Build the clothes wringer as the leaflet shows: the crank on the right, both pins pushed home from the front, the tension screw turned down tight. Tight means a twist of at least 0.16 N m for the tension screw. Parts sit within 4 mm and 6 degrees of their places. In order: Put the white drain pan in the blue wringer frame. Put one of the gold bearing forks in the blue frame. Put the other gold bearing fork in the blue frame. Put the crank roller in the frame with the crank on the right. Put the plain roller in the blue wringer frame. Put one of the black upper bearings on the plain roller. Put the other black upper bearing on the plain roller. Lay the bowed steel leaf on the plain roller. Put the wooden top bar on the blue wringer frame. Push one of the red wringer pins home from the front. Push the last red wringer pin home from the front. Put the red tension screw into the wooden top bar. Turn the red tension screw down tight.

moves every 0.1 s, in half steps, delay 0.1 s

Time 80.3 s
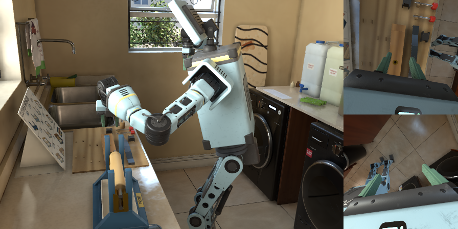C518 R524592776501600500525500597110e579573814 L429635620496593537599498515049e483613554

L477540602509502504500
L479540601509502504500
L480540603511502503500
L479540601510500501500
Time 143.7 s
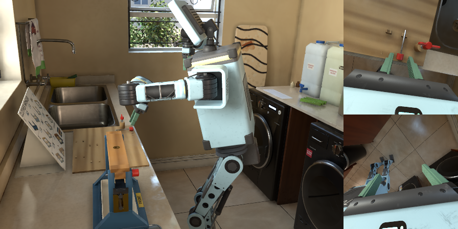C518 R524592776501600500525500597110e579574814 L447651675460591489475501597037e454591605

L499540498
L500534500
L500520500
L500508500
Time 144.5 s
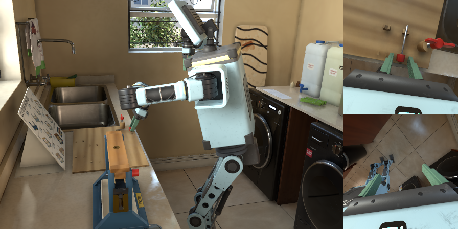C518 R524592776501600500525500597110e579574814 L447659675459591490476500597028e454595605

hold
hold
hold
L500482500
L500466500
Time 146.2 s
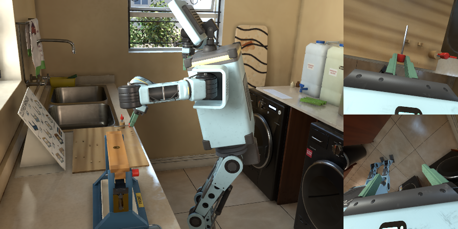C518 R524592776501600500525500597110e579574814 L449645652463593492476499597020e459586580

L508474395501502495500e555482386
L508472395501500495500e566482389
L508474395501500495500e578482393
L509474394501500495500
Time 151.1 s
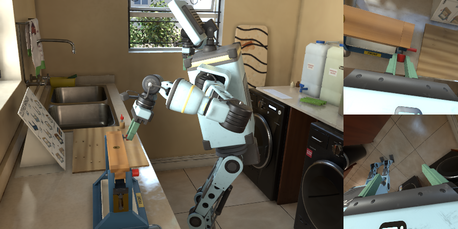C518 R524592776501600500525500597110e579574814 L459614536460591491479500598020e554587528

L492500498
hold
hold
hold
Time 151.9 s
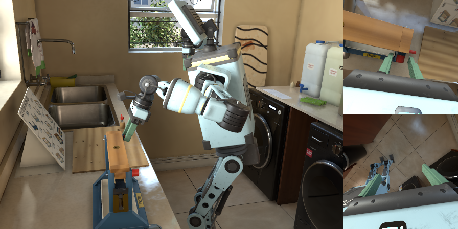C518 R524592776501600500525500597110e579574814 L457614536460591491478500598040e553587528

L513486502e505508501
L532466507e512510505
L535446516499504498500e505504501
L518430531498508497500
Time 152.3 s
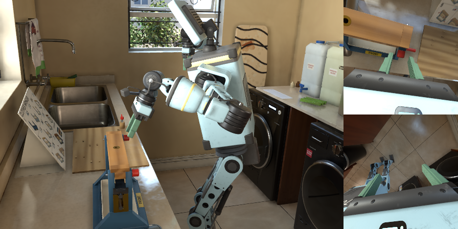C518 R524592776501600500525500597110e579574814 L462607538460591491479500598040e554588529

L498446555497516495500
L483490585496524493500
L478520604495530491500
L476530609495532491500e430490495
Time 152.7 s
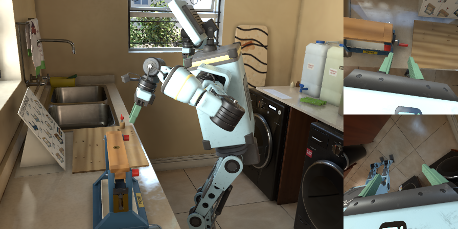C518 R524592776501600500525500597110e579574814 L460603554463593495495504600040e544584527

L478530608495532491497
L477528607495534491500
L477528607495534491500
L477528607495532491500
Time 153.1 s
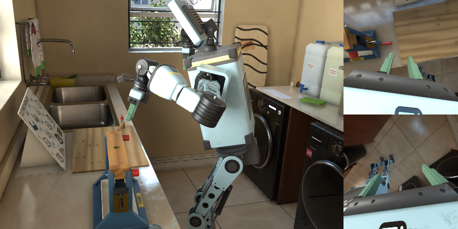C518 R524592776501600500525500597110e579574814 L455609578468595499520507598037e526581527

L478528608495532491500
L478528608497532490500
L479528606497532490500
L479530606496532493500
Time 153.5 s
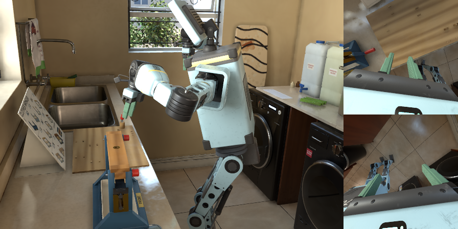C518 R524592776501600500525500597110e579574814 L450615601476597503544508590037e502579534

L479528606496532493500e397494558
L478528604495532491500
L478526604495532491500
L479530606495532491500
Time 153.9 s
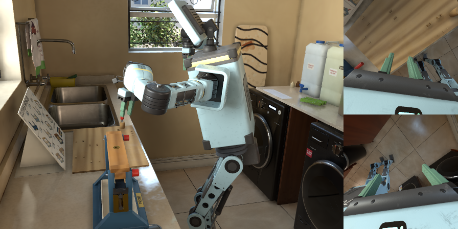C518 R524592776501600500525500597110e579574814 L446622624483598504564508576037e479578549

L477528607496532493500
L477528607496532493500e429504596
L478528604495532491497e439504597
L478528604495532491500e446508602
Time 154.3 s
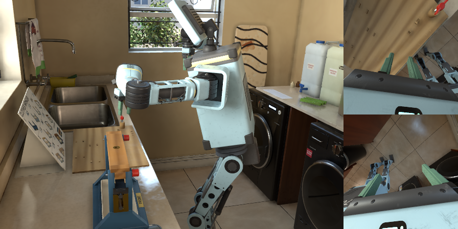C518 R524592776501600500525500597110e579574814 L441628647490599503581506558034e463579570

L478528604496532493500e455510604
L478526604496532493500
L480526603496530493500
L479528601496530493500
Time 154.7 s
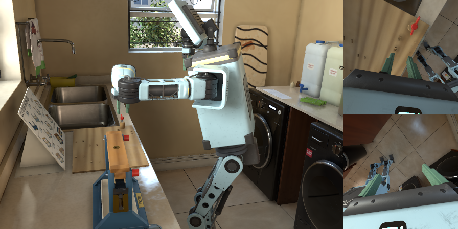C518 R524592776501600500525500597110e579574814 L437634670497600501593502537034e455582594

L479524587497526495500
L485516565498520497500
L489510537499512498500
L495504515
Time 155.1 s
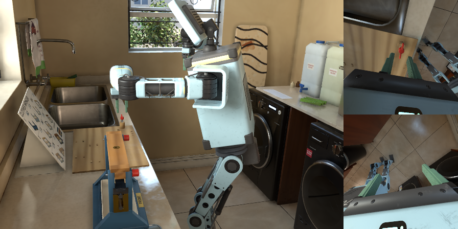C518 R524592776501600500525500597110e579574814 L434638685501600498598500522034e453584610

hold
hold
L499500498500500500500
hold
hold
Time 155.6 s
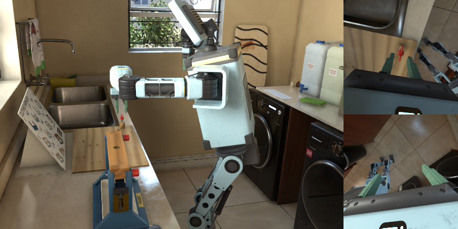C518 R524592776501600500525500597110e579574814 L433639685501600498598500522034e453584611

L500514500502496499500
L501526502502492499500
L500532500500492500500e500510500
L500530500
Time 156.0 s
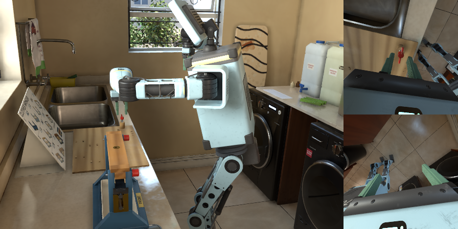C518 R524592776501600500525500597110e579574814 L433643685501600499597499526034e453586611

L500530500
L501528502
L500518500
hold
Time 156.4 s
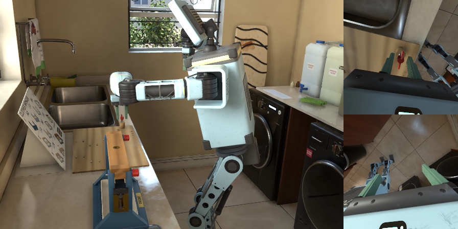C518 R524592776501600500525500597110e579574814 L434649685501600499597499526034e453589611

hold
L500500500500500500465
hold
hold
hold
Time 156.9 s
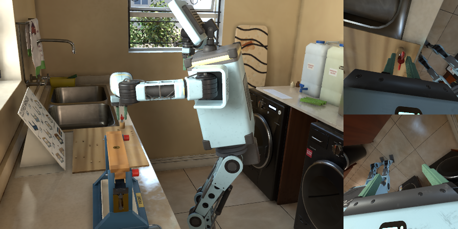C518 R524592776501600500525500597110e579574814 L434649685501600499597499526017e453589611

hold
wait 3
L500474500
L500446500
L500418500
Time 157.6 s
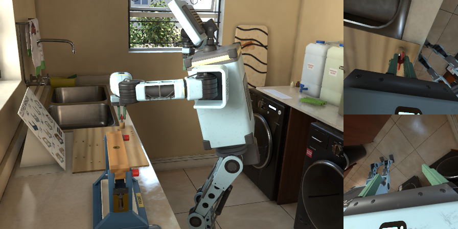C518 R524592776501600500525500597110e579574814 L433645685501600499597499526017e453586610

L502406496e498450497
L506404475e501448474
L515418447e504458449
L520442421e507474421
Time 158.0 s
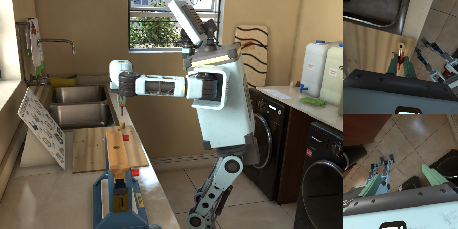C518 R524592776501600500525500597110e579574814 L434626682501600499597500526017e453576605

L526468403e512488407
L528480398499502498500e520496400
L527476396e527494400
L529480397e532498402
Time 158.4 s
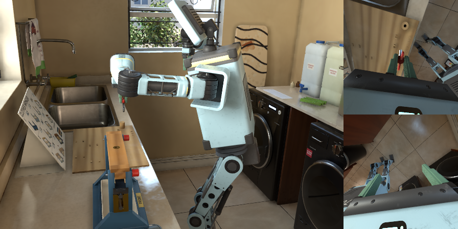C518 R524592776500600500525500597110e579574814 L440617661500600499597500525017e458574584

L529480397e539498405
L528478395e547496407
L528480395e554498407
L528480395499502498500e561502410
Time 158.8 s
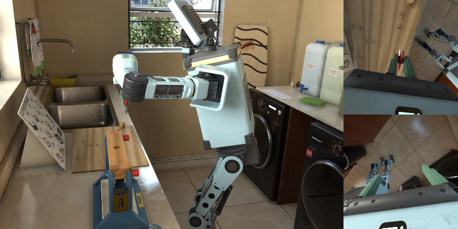C518 R524592776501600500525500597110e579574814 L446613639501600499597499525017e468574563

L527480396e567502416
L524480395
L523480393
L521480394
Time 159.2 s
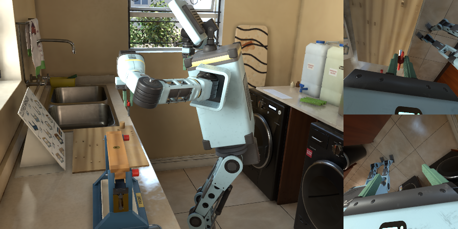C518 R524592776501600500525500597110e579574814 L451608616501600499597499524017e483575546

L518478397
L515478396
L511478393500502500500
L508480393
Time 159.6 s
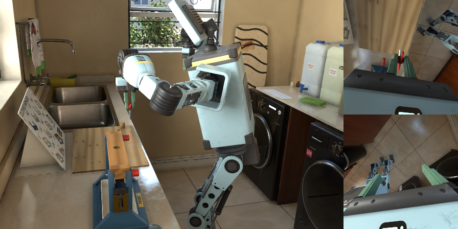C518 R524592776501600500525500597110e579574814 L455603593502600500597499524017e501577535

L508482400
L506486431
L502492464
L499496479
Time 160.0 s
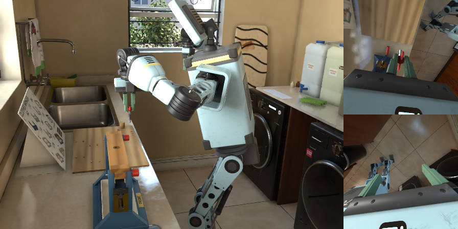C518 R524592775501600500525500597110e579574814 L456600575501600500597499523017e511578531

L499496479
L499494479
L499494479e509498499
L499496479e511496498
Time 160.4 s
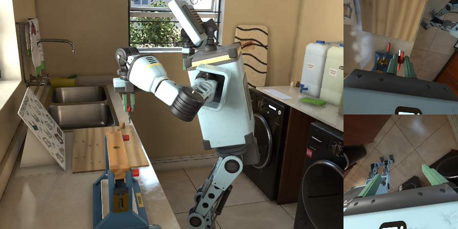C518 R524592776501600500525500597110e579573814 L456599571502600500597499523017e513578530

L499496479
L502496480
L501496478
Re500502500 L500492453e527482495
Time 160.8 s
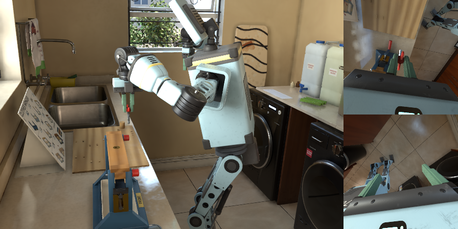C518 R524592776501600500525500597110e579573814 L456598566502600500597499523017e515577529

L499484419e541472494
L496480391498502501500e547470493
L494474380498502501500e533472497
L495472386e522474498
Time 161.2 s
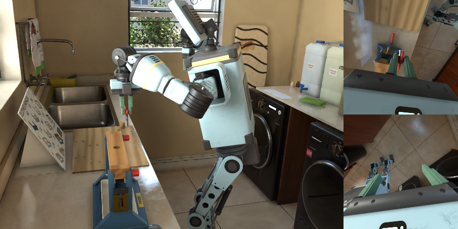C518 R524592776501600500525500597110e579574815 L456595548502600500597498523017e523572528

L492480393e513476502
L492480393e502476503
L492480393e491478505
L494484399498502501500e487480505
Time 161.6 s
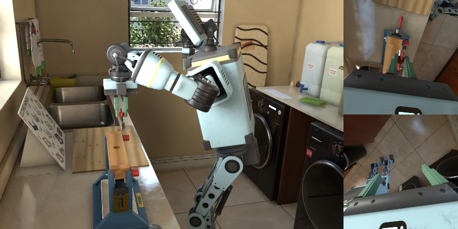C518 R524592776501600500525500597110e579574815 L454591525502600500597498523017e524567529

L493488406e476484507
L494502427e482486506
L495528461e501488502
L498534485e513488499
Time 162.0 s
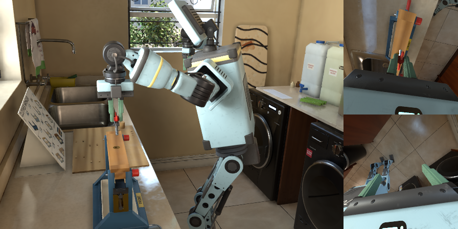C518 R524592776501600500525500597110e579574815 L453590507502600500597498522017e521564530

hold
L500504500
hold
hold
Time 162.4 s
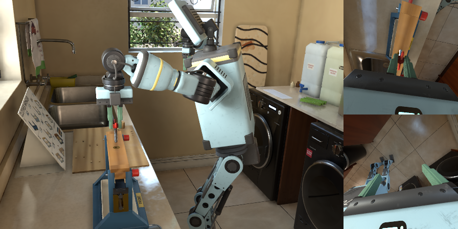C518 R524592776501600500525500597110e579574815 L453594506502600500597498522017e522563530

L503502489
L505500481501500502500e504488502
L506500478501498502500e504486502
L506500478501498502500e504488502
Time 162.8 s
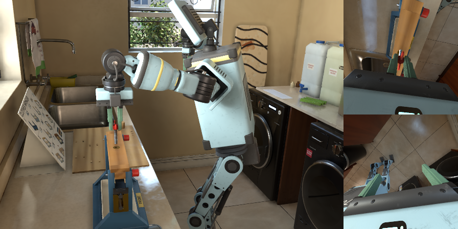C518 R524592776501600500525500597110e579574815 L454594503501600500597499523017e523562530

L502504487e504490502
L500510496e507490503
L498512501e505492501
L501508502e505492501
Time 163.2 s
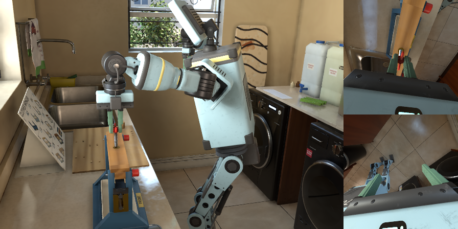C518 R524592776501600500525500597110e579574814 L454596501501600501597499523017e523560530

L501510502e505496501
L500510500
hold
L500502500
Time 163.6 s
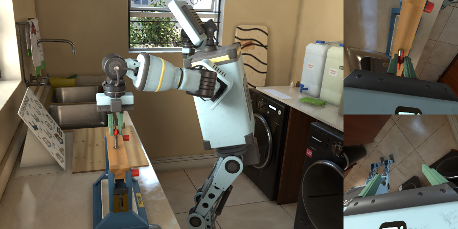C518 R524592776501600500525500597110e579574815 L455598501501600500597499523017e524559530

hold
hold
L500512500
L500526500
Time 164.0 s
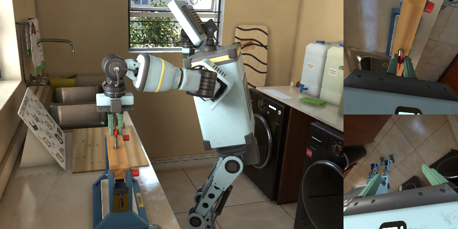C518 R524592776501600500525500597110e579574815 L455599501500600500597499523017e524559530

L500530500
L500526500
L502520499
L500512500500506500500
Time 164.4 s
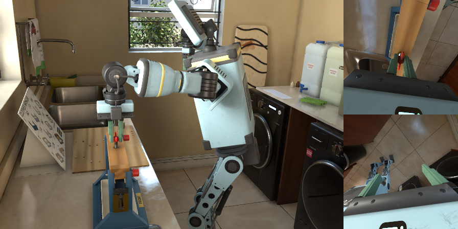C518 R524592776501600500525500597110e579574815 L455605501500600501597499523017e526561530

L500506500500544500500
L500506500500584500500
L500506500500602500500
L498506501500598500500
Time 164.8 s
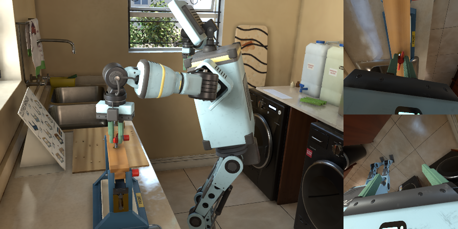C518 R524592776501600500525500597110e579574815 L455605501500600501596500473017e526562530

L497506499501562502500
L497506499501524502500
hold
hold
